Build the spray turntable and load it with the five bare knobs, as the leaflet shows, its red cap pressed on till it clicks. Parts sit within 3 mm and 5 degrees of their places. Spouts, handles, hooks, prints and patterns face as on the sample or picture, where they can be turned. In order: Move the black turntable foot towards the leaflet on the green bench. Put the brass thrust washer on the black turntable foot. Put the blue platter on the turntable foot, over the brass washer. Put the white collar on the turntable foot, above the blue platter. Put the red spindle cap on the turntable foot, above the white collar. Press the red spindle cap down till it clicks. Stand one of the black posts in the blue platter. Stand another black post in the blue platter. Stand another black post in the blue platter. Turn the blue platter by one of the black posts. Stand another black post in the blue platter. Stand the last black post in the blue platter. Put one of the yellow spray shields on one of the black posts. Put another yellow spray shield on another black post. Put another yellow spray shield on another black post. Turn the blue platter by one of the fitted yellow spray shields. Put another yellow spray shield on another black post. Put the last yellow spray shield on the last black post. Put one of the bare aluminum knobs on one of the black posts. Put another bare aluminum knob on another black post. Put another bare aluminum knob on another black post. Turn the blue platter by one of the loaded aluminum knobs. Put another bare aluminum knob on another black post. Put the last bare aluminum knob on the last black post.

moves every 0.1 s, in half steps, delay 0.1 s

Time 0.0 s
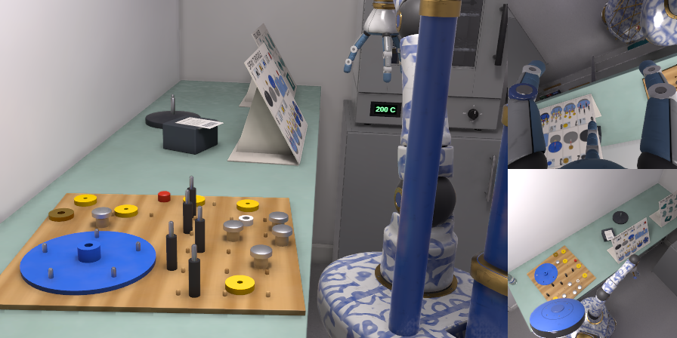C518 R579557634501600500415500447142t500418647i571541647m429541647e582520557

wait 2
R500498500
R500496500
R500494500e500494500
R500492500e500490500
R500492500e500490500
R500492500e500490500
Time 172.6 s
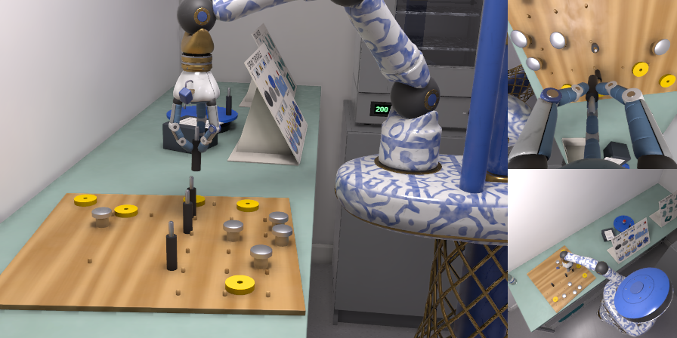C518 R475583558500600500420500560013t500485646i513508646m487507647e550502588

R486500612t500509496i490494495m512492494
R486500612
R486500610
R486500610
R484500611
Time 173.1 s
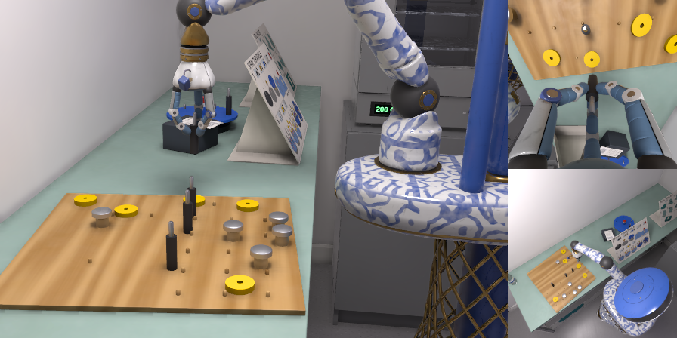C518 R471583586500600500420500560013t500485647i513507646m487507647e549500597

R484500611
R486502610
R486502610
R486500610
R486500610
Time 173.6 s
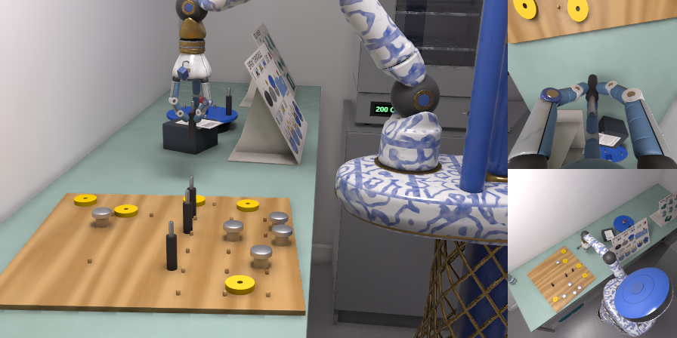C518 R467583616500600500420500560013t500485647i513507646m487507647e545501608

R486500610
R486500612
R486500612
R486502610502500502500
R484502609
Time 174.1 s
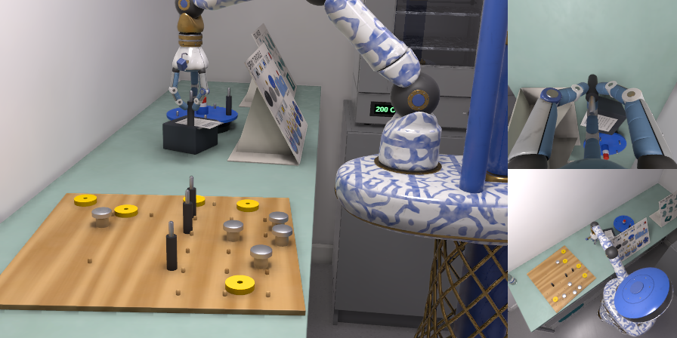C518 R463583647501600500420501560013t500485647i513507646m487507647e539507622

R487500608t500511494i488493493m513490492
R488500604t500510495i489494494m512491493
R490500584m511491493
R491500559m512491493
R496500530i490494495
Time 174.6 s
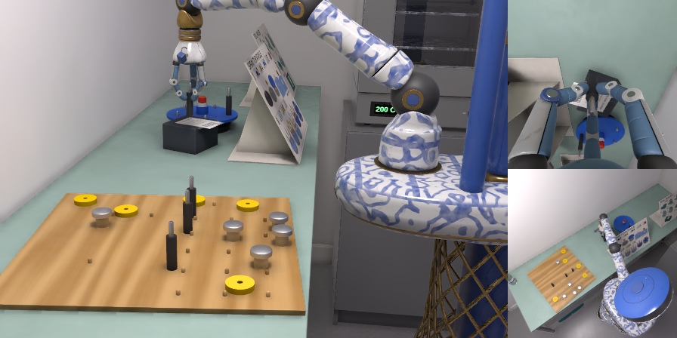C518 R459584675500600500420500560013t500485646i513508646m487507647e532520638

hold
Rm511491493
hold
hold
B500495500
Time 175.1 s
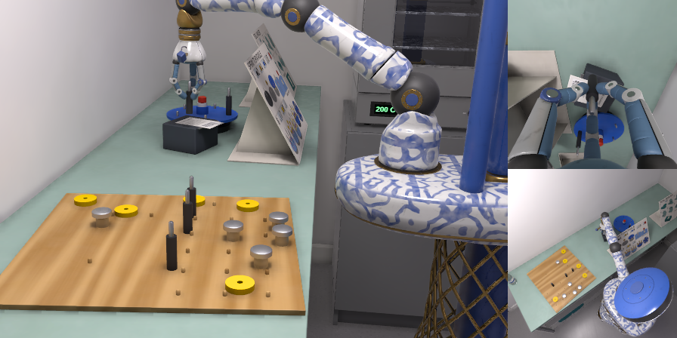C518 R458584679500600500420500560013t500485646i513508646m487507647e531523640

B500485500
R501500504 B500475500
R501500506 B500466500
B500459500
B500453500
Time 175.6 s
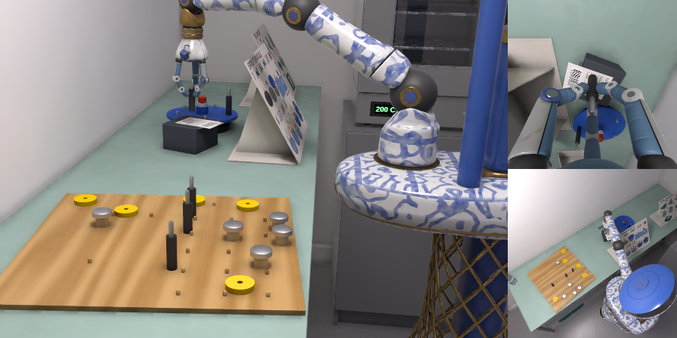C518 R460584689500600500420499560013t500485646i513508646m487507647e532524650

B500449499
B500448499
B500448500
B500451500
B500455500
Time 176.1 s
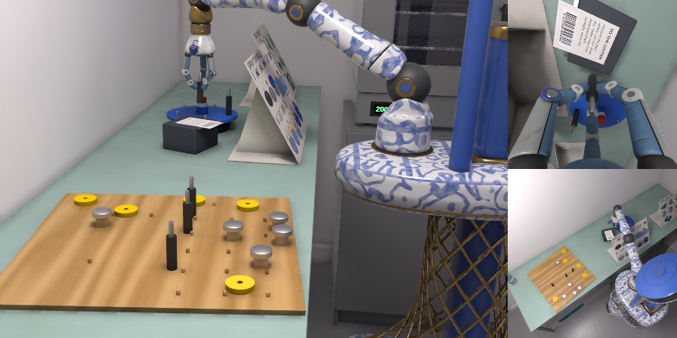C518 R463584717500600500420499561013t500485646i513508646m487507647e535524678

B500461500
B500469500
B500479500
B500489500
hold
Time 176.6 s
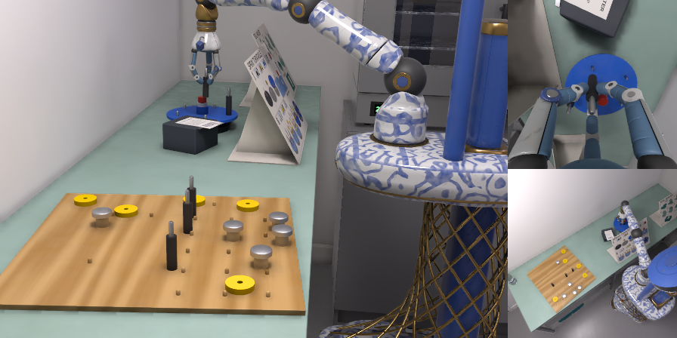C518 R466584736500600500420500561013t500485646i513508646m487507647e538524698

hold
hold
hold
hold
hold
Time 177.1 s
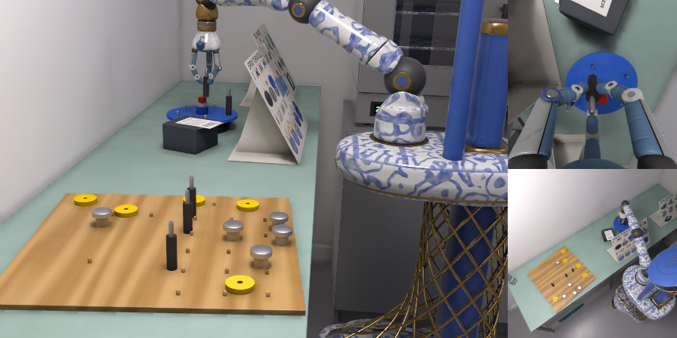C518 R466584737500600500420499561013t500485646i513508646m487507647e538524698

R499526496
R499550494
R499550494i489493494m512491493
R498536498t500512495i488492493m514490492
R500522500t500510495i489493494m512491493
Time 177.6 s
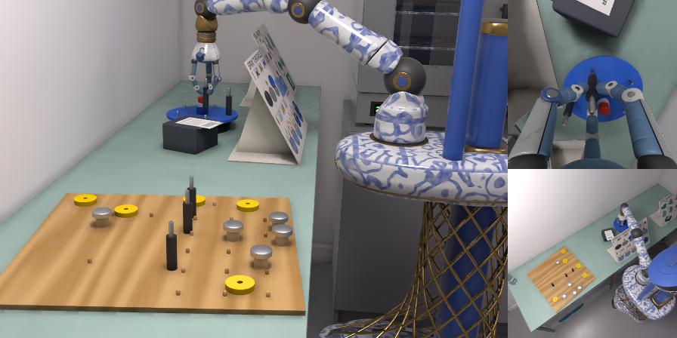C518 R465594736500600500420499560013t500485646i513507646m487507647e537524697

R500512500i490494494m511492493
hold
hold
hold
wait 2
R502504498
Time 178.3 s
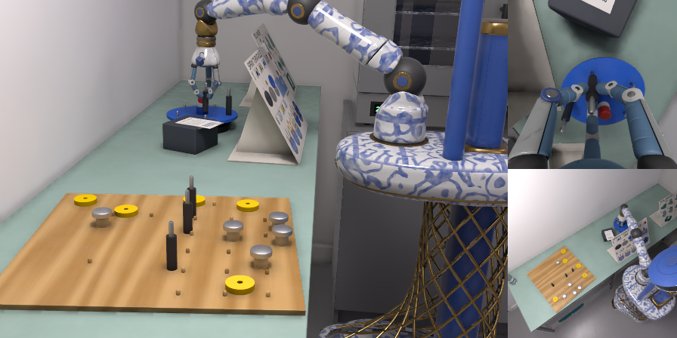C518 R465595736500600500420499560013t500485646i513507646m487507647e537524697

R502510498
R502512498
R500514500
R500514500
R500514500
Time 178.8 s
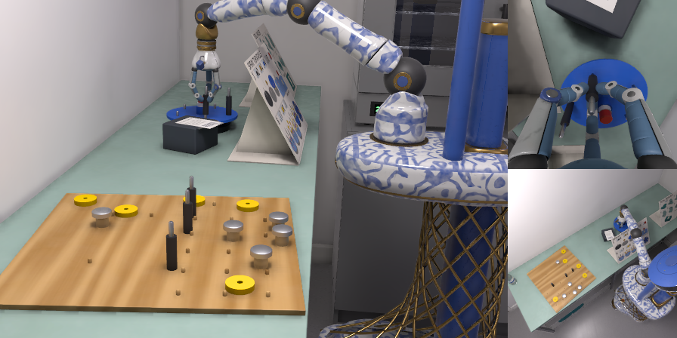C518 R466599735500600500420499560013t500485646i513507646m487507647e537524697

R500508500
R500504500
hold
hold
hold
R500508500
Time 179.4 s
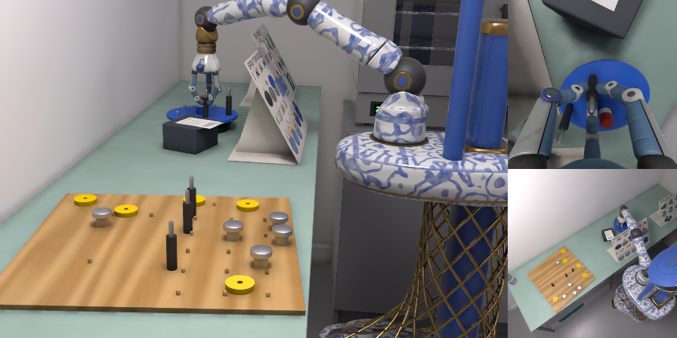C518 R466600735500600500420500560013t500485646i513507646m487507647e536525697

R500516500
R500512500
R500504500
hold
hold
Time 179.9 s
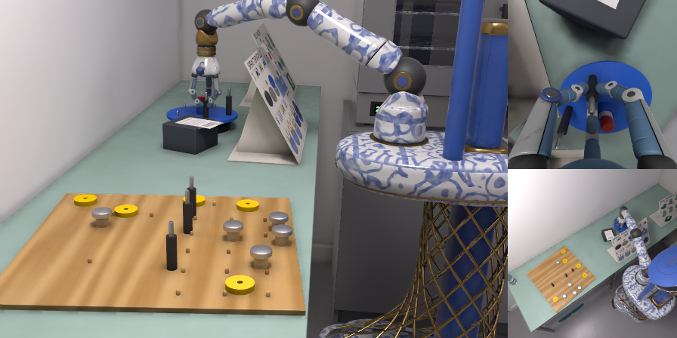C518 R466603735500600500420499560013t500485646i513507646m487507647e536525697

hold
Rt500505498i495497498m506496497
Rt500500501i499500500m501500500
Rt500499500i501500500m499500500
Rt500498500i501501500m499501500
Rt500498499i502501499m498501499
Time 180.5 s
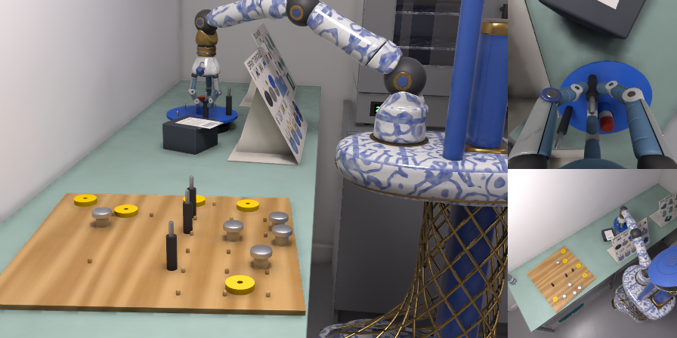C518 R466603735500600500420499560016t500484647i514508646m486508647e536525697

Rt500497500i502501500m498501500
Rt500495500i505503500m494503500
Rm495503500
Rm497502500
hold
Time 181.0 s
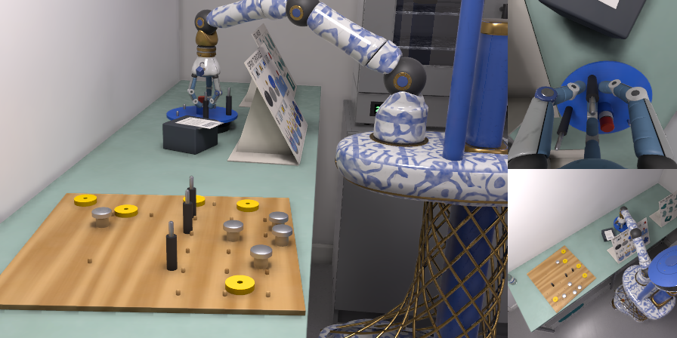C518 R466603735500600500420500560026t500479647i518510646m482510647e536525697

R500492500
R500480500
R502462500
R502444500
R501434484
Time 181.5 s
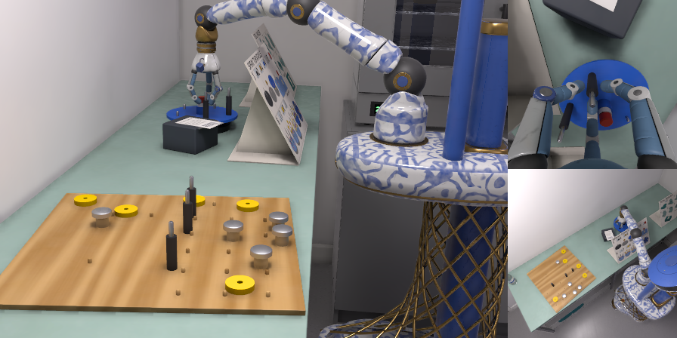C518 R466597735499600500420499560028t500478647i519511646m481511647e537523697

R501434457
R501450431
R501478408498500498500
R500498398
R501502394
